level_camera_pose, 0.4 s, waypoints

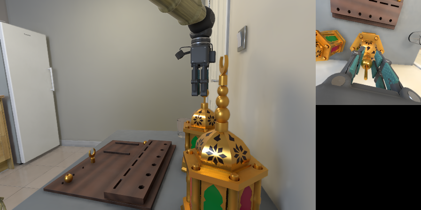R 148 46 587, 0 100 0, 37 0 93, 29. Base. Camera 334, 0 16 99, 100 3 0
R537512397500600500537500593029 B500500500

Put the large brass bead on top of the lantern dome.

R537517397500600500537500593024
